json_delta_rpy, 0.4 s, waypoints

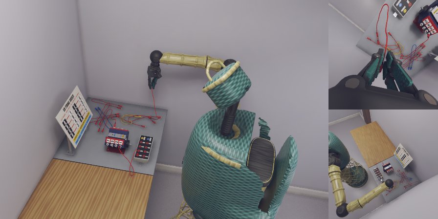R 624 -632 340, 8 2 -100, 82 57 8, 9. Base. Camera 56 934 1534, 21 -73 -65, -94 -34 8

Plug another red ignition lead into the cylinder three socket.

{"arm": {"position": {"x": 24.7, "y": -28.8, "z": 109.0}, "rotation": {"roll": 1.8, "pitch": -4.6, "yaw": -3.3}, "grip": 0.00}}
